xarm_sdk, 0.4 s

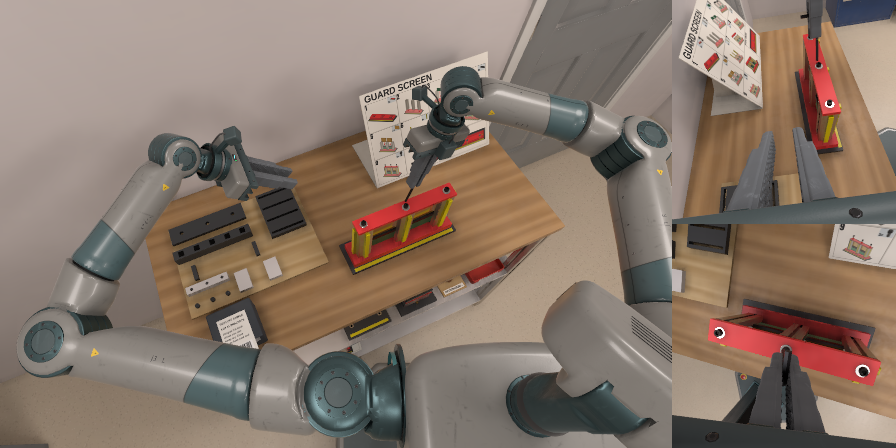R 556 68 288, -11 20 -97, 44 -87 -22, 5. L 524 360 352, 29 -64 -71, -91 -41 0, 22. Base. Camera 24 229 1084, 46 3 -89, 1 -100 -3
right.set_servo_cartesian([555.7, 68.4, 287.7, -167.1, 0.2, 27.1])
right.set_gripper_position(36)
left.set_servo_cartesian([523.5, 360.2, 352.4, -180.0, -45.0, -65.8])
left.set_gripper_position(144)
base.move(0.0, 0.0, 0.0)

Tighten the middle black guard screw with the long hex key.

right.set_servo_cartesian([550.5, 66.0, 275.5, -167.1, 0.2, 27.1])
right.set_gripper_position(1)
left.set_servo_cartesian([523.6, 360.0, 352.5, -179.9, -45.0, -65.8])
base.move(-0.1, 0.0, 0.0)
